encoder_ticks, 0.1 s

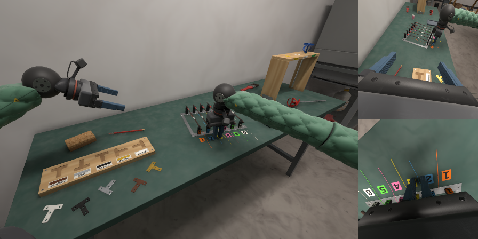R joints 80 18 -79 95 -99 98 -140, 758 93 816, 0 0 -100, -57 82 0, 13. L joints -42 72 63 136 -80 51 -12, 550 446 1030, 70 -54 -46, -64 -77 -8, 110. Torso joints 497. Camera 142 39 1278, 79 32 -53, 37 -93 0
2957,2258,1150,3131,916,3167,456,13,1565,2863,2770,3597,1143,2624,1917,110,497

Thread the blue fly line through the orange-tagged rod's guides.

2957,2258,1150,3131,917,3167,456,9,1565,2863,2770,3597,1143,2624,1916,110,497
